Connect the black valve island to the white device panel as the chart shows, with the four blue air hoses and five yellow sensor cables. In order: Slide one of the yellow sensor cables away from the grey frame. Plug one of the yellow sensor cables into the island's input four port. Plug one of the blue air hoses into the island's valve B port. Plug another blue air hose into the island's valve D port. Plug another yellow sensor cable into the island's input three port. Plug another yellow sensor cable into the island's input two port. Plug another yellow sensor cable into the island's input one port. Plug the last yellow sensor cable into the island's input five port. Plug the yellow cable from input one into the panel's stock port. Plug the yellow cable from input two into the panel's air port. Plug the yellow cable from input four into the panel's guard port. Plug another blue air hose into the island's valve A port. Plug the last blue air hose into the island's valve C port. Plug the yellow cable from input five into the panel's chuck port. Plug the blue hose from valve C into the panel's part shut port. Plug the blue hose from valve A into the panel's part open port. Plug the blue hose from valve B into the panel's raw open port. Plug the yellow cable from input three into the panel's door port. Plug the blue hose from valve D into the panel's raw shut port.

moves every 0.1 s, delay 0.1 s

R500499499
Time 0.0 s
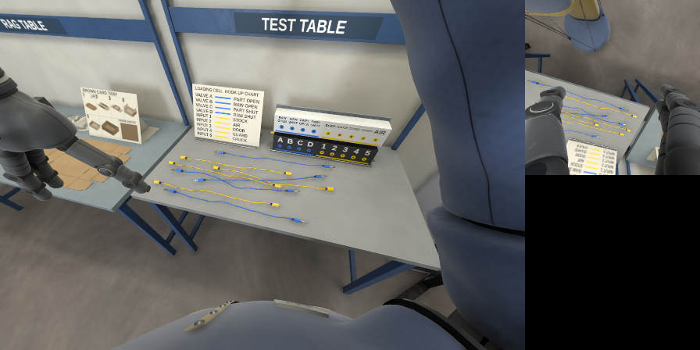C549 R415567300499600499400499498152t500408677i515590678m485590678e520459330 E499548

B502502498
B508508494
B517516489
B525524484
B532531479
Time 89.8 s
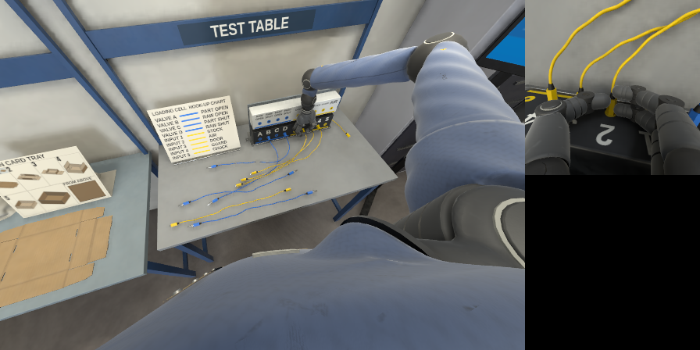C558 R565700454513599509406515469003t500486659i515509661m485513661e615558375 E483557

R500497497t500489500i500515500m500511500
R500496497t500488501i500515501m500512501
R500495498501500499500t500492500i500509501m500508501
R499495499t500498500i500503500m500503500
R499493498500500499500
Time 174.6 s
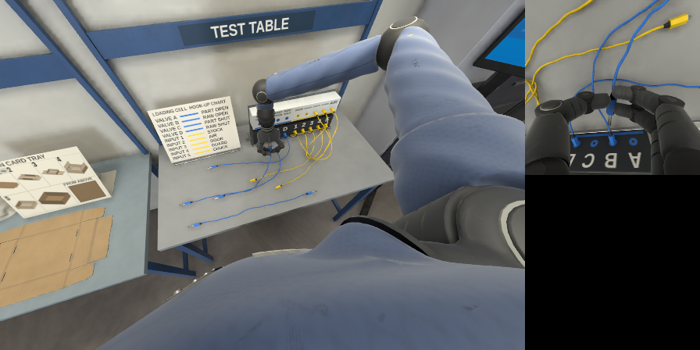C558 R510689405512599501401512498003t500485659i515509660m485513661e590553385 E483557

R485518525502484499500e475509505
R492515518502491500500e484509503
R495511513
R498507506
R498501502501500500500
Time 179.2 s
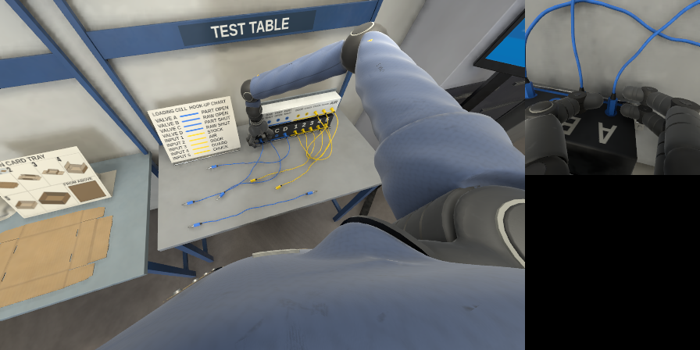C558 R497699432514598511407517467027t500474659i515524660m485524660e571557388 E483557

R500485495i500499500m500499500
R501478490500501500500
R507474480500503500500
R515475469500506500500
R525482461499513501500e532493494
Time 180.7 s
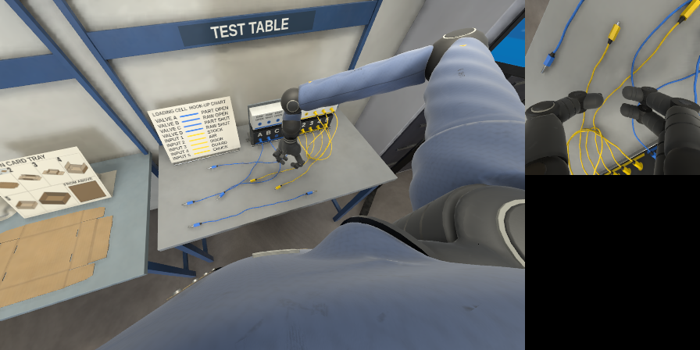C558 R535687382507600500421506561026t500475659i515523660m485523660e622554371 E483557

R532500459501528502500e545505469
R532502457501526502500e544507466
R532504458501523502500e543507464
R528507463501519501500e534506469
R523510469500514501500e527506473
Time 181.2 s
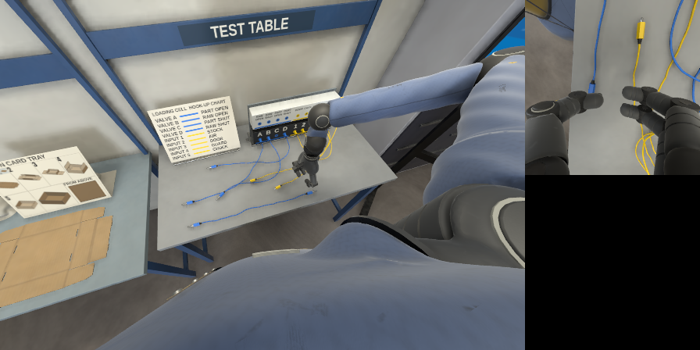C558 R552688360503600501459501591026t500475659i515523660m485523660e645557355 E483557

R515509478500508500500
R509509485500504500500
R505506491
hold
R500499498
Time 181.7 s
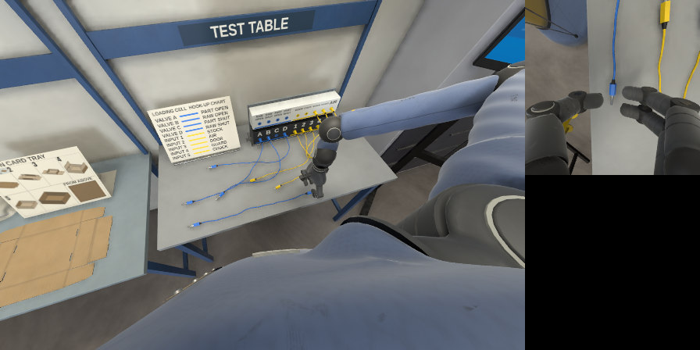C558 R559693351503600501470500595026t500475659i515523660m485523660e653560347 E483557

hold
hold
hold
R499503499
R499509499500501501500
R499515499500502501500
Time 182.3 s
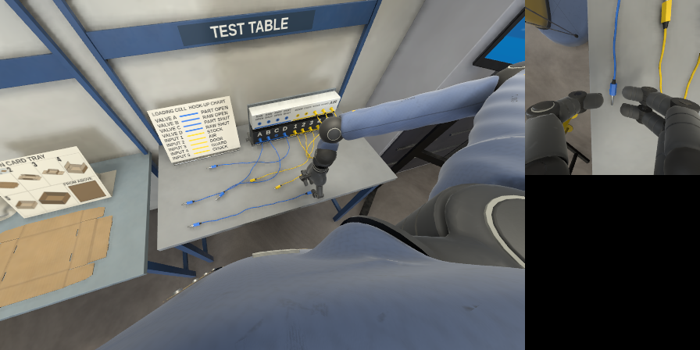C558 R559694351503600501470500595026t500475659i515523660m485523660e653561347 E483557

R499518500500502501500
R498520499500502502500
R499520499
R500517499
R499513499e500504500
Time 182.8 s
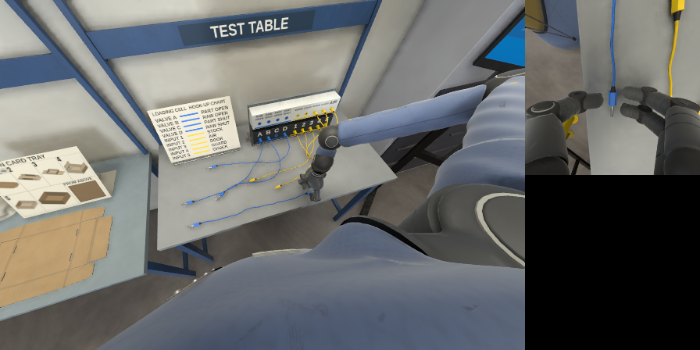C558 R559705351501600500473500596026t500475659i515523660m485523660e652566347 E483557

R500508498
R499503499
R499501498
hold
hold
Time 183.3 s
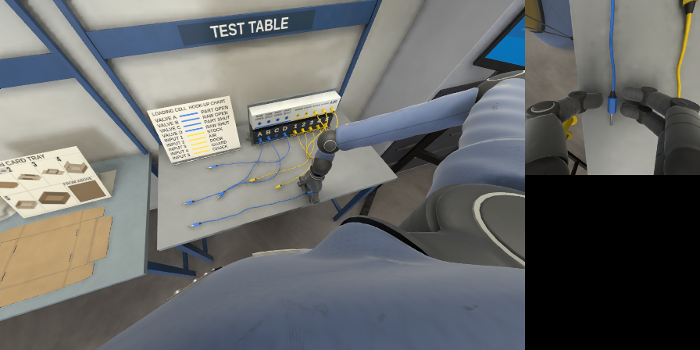C558 R559709351500600500473500596026t500475659i515523660m485523660e651567347 E483557

hold
R500498499t500505500i500495500m500495500
hold
R499498499500499499500i500495500m500495500
Rt500503500i500495500m500495500
R499499499t500503500i500495500m500495500
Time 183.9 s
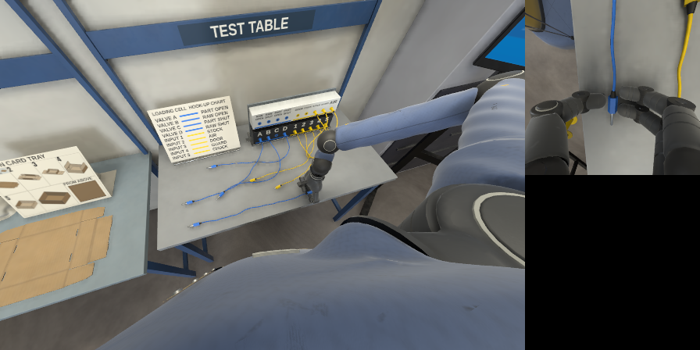C558 R559709352501600500472500596016t500479659i515519660m485518660e651567348 E483557

R499499498500500499500t500503500i500495500m500495500
Rt500504500i500495500m500495500
Rt500504500i500495500m500495500
Rt500504500i500495500m500495500
Rt500499500i500495500m500500499
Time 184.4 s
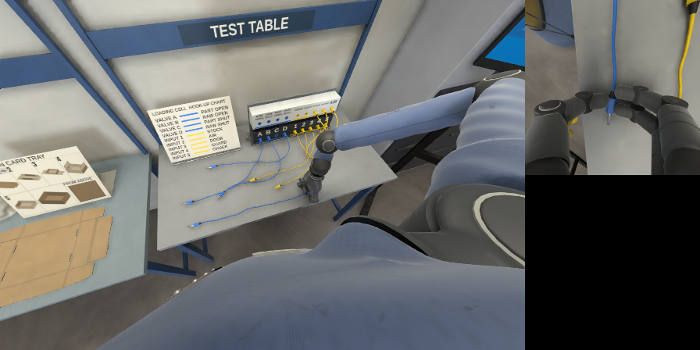C558 R559709351502600500472501596006t500484659i515511660m485513661e650568348 E483557

R500498499t500507495i500495497m500493496
R500494499t500516489i500489492m500487492
R499487499501499500500t500522485i500485489m500482489
R499477499500496500500
R499467501500492500500t500522484i500483489m500480488
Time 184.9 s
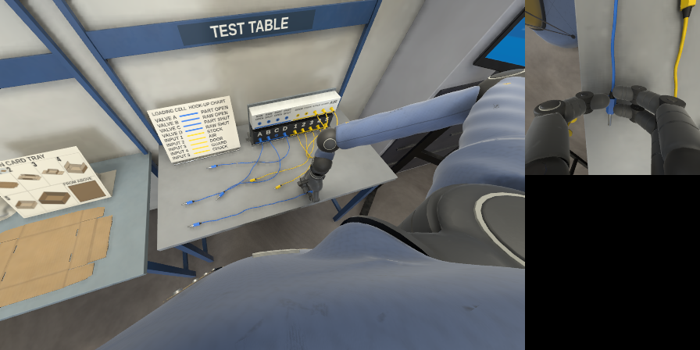C558 R559706351502600500471500596004t500484659i515509660m485512660e651567348 E483557

R495459509500487499500e505480499
R491456518500481499500t500522484e499478504
R485464531500476499500e491482511
R480476541499474499500e482487519
R478489547499472499500e476492523
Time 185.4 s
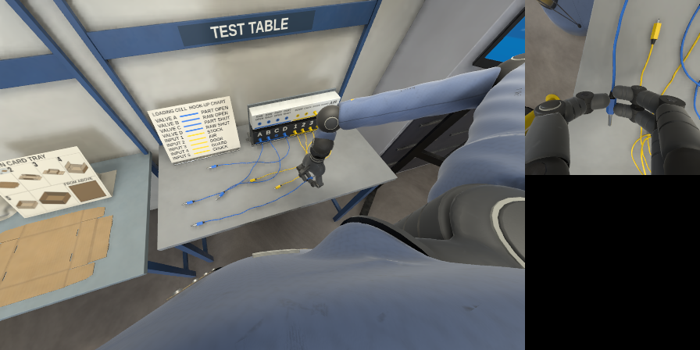C558 R554686362501600501441500581004t500485659i515509660m485512661e651557349 E483557

R478497547500471499500e476493523
R479501546501471499500e475496522
R479501545501470500500e475497520
R479501544500470500500
R479501545501471500500
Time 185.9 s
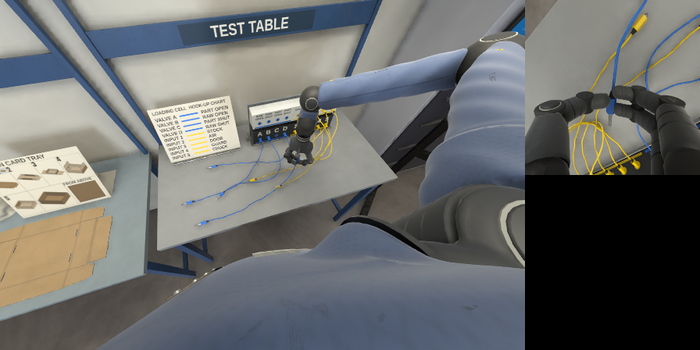C558 R543686388502600500407502537004t500485659i515509660m485512661e636553362 E483557

R479503547501471499500e470500520
R479505548501472499500e468499520
R478509548501474500500e467502519
R480515546502476500500e468504517
R485518539502481500500e470507515
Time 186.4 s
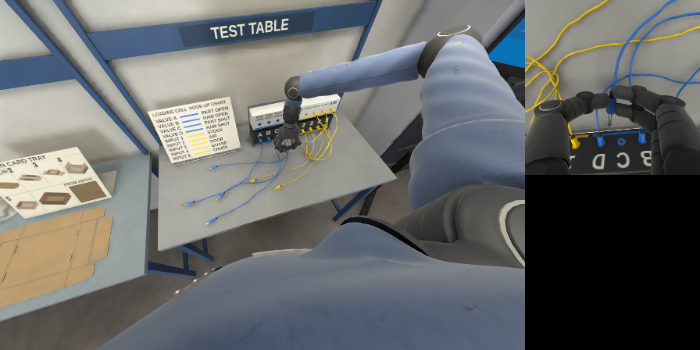C558 R532691414502600501401502485004t500485659i515509660m485512661e619554373 E483557

R488518531501487500500
R492516521501493500500
R495512514
R498507506
R499502501
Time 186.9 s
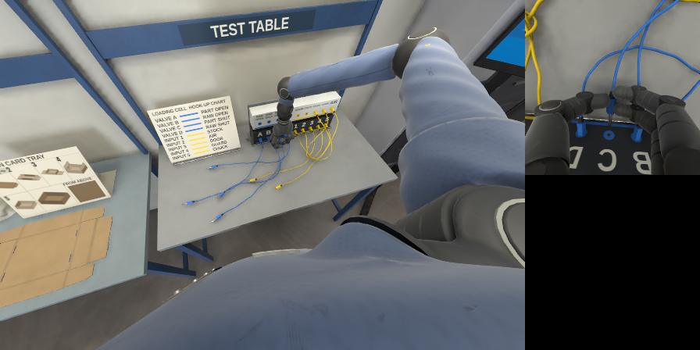C558 R527700428502600501405502468004t500485659i515509660m485512661e606557379 E483557

R499499499
R499499499501500500500
R499498499
hold
R499498499
R498498502
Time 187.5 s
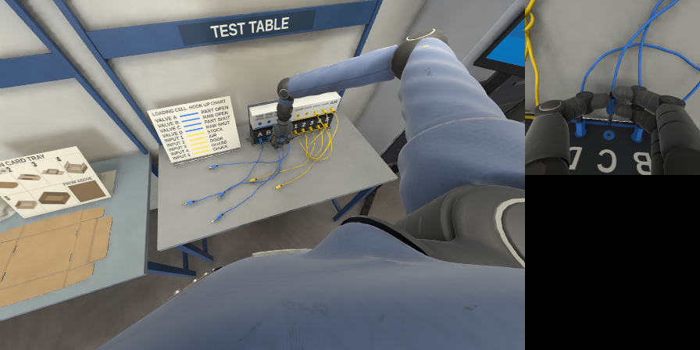C558 R527700428502600502405502468004t500485659i515509660m485512661e605558379 E483557

R497497505499500500500
R497497507
R497497507
R497498505
R497498504
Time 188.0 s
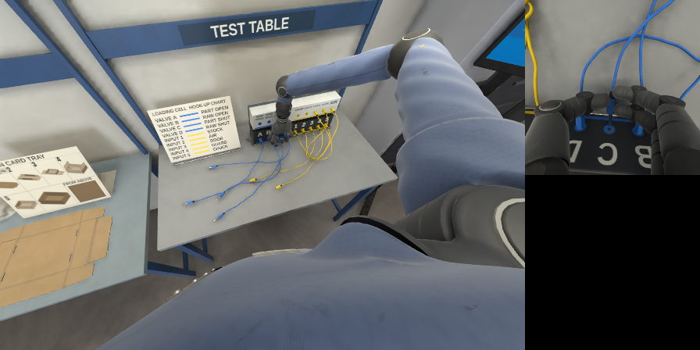C558 R526700432502600501405502468004t500485659i515509660m485512661e603558380 E483557

R498498504
R498498504
R498498504
R498498503
hold
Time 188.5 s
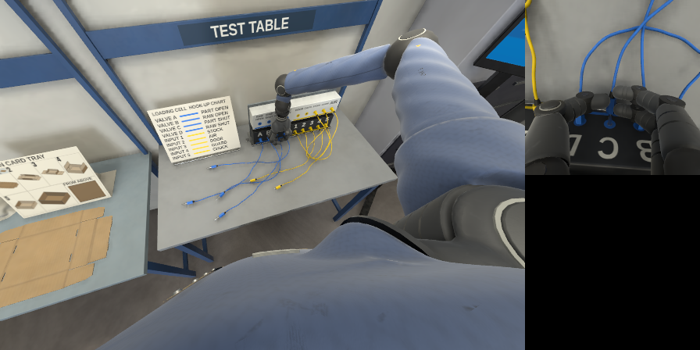C558 R525700435502600501405502468004t500485659i515509660m485512661e601558381 E483557

R499498500
hold
hold
R498498503
R497497507
R496497508e488500505
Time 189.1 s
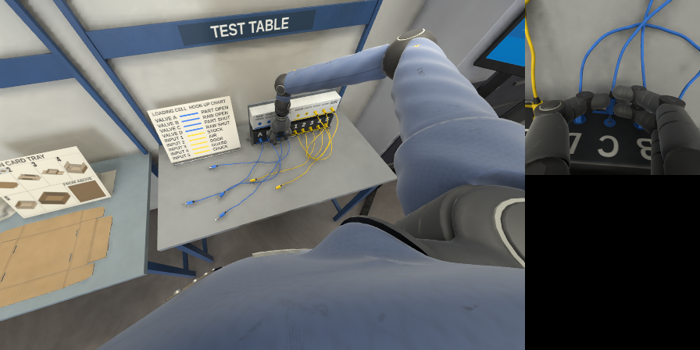C558 R524700436502600501405502468004t500485659i515509660m485512661e600558381 E483557

R496497510
R496498510
R496497511
R495497513503500501500
R495497512505500501500
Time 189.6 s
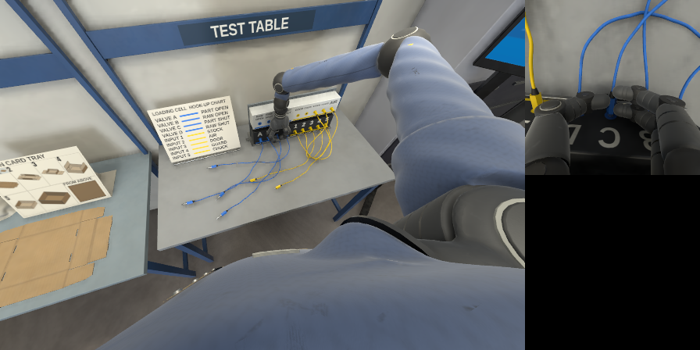C558 R523700440502600501405502468003t500485659i515509661m485513661e596558383 E483557

R496497509502500500500
R497496507500500500500
R497496505
R498496502
R498496501
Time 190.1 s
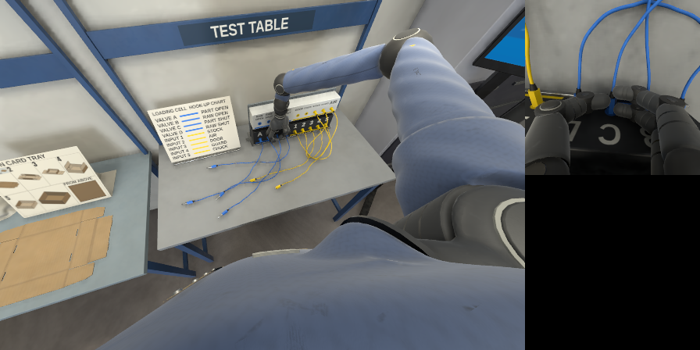C558 R523700442501600506405503468003t500485659i515509660m485513661e598558383 E483557

R499496500
hold
hold
R499496498t500520486i500485490m500482489
Rt500508494i500496495m500493494
R499496497t500495500i500509499m500506498
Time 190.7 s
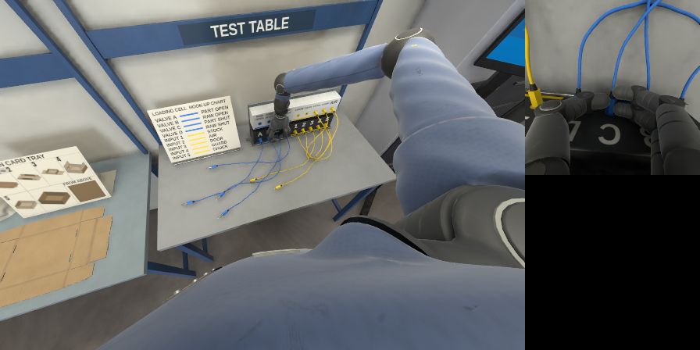C558 R523700441500600506405502468003t500485659i515509660m485512661e599558381 E483557

R499496497501500499500t500490500i500514500m500511499
R500496498t500488500i500515501m500512500
R500496498500500499500t500492500i500509501
R499496498t500498499i500503500
R499493498500500499500t500501500m500501500
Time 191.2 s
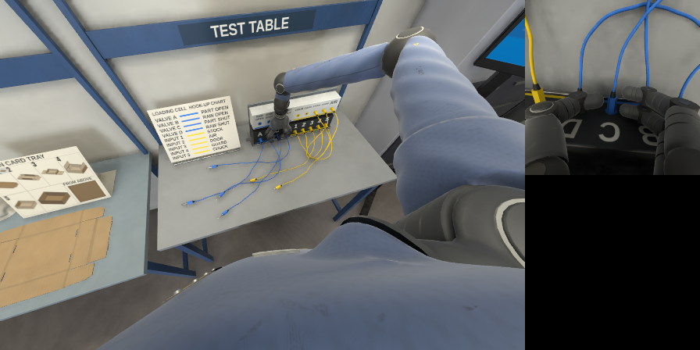C558 R523698440501600507405503468027t500474659i515524660m485524660e599557382 E483557

R500486496t500501500m500499500
R501476493
R502465490500497500500e510480497
R502456488500493500500e513473495
R501449486499486500500
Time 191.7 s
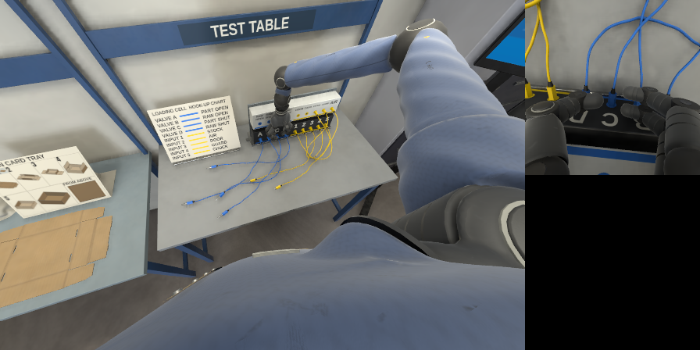C558 R524691438502600507405504468027t500475658i515524660m485524660e603551380 E483557

R501450482498478500500
R498467472499472500500
R498490460499470499500e514491493
R498506455498469499500e510498495
R499513455498469500500e510502495
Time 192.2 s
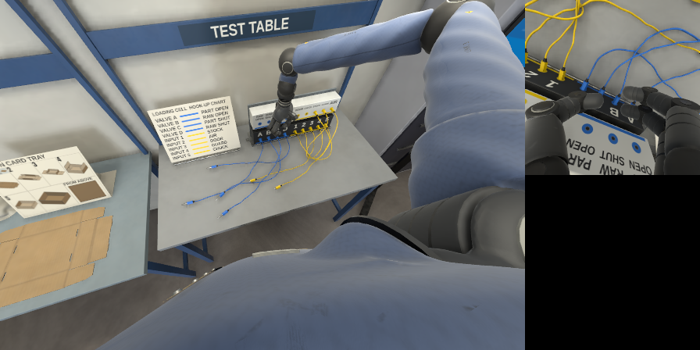C558 R523670425499600507428504431027t500475658i515524660m485524660e612539376 E483557

R499515455498469500500e511504495
R499514455498469500500e509504496
R499513455499469500500
R500511454499469500500
R500511453499470500500
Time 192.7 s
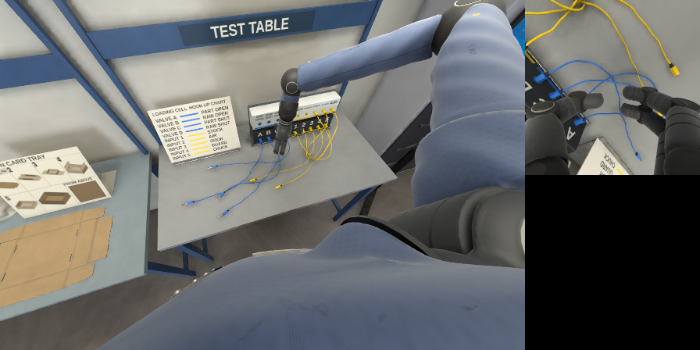C558 R523679401497600503480503402027t500475658i515524660m485524660e617540374 E483557

R500512452499470499500
R500513450499471499500e507518497
R499514450498474499500
R500515456499479500500
R499515465499485500500
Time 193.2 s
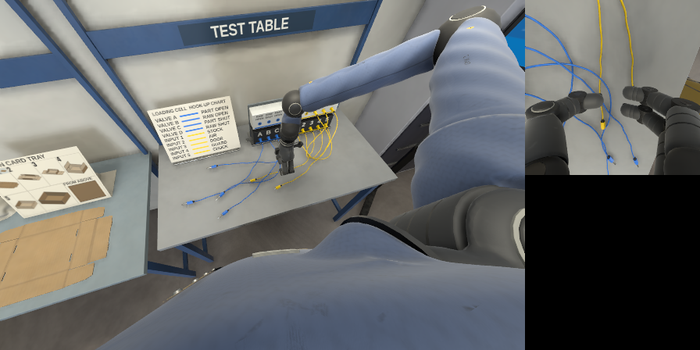C558 R523686375497600500535501406027t500475658i515524660m485524660e619546373 E483557

R500514474499491500500
R499511482500496500500
R499506489500498500500
R500502494
R500500498
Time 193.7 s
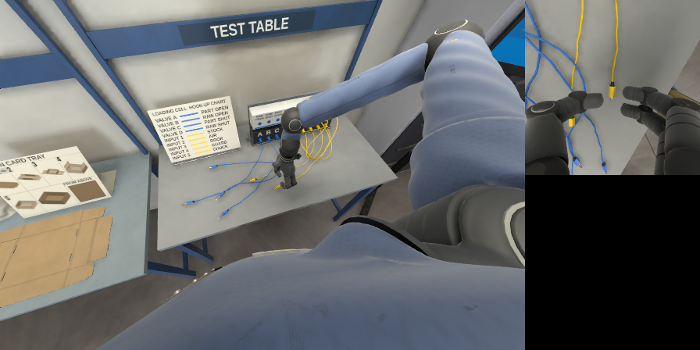C558 R523693363497600499550500413027t500475658i515524660m485524660e618552374 E483557

hold
hold
R498503499
R498509499500500499500
R497514499501500498500
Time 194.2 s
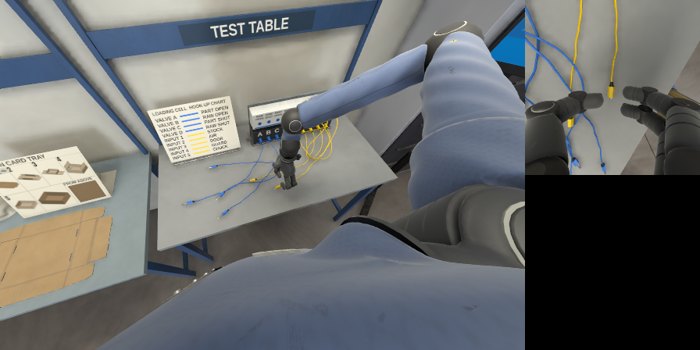C558 R523694362497600499550500413027t500475658i515524660m485524660e617553374 E483557

R497518499
R498521500
R498520500501500499500e494512503
R499517498e494511502
R499513499e499509500
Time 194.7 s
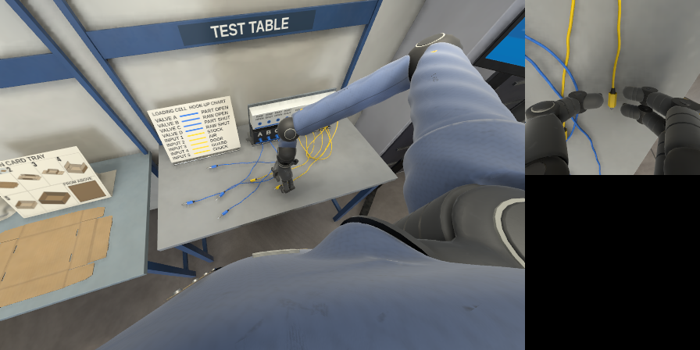C558 R523705363500600500550500413027t500475658i515524660m485524660e612559376 E483557

R499508499
R499504499
hold
hold
hold
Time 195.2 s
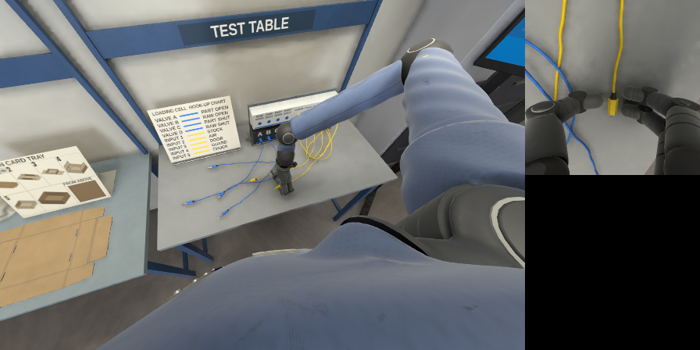C558 R522709363500600500550500413027t500475658i515524660m485524660e611562377 E483557

Rt500504500i500495500m500495500
R499499498500501501500
Rt500504500i500495500m500495500
Rt500503500i500495500m500495500
Rt500503500i500495500m500495500
R500499499499500501500t500503500i500495500m500495500
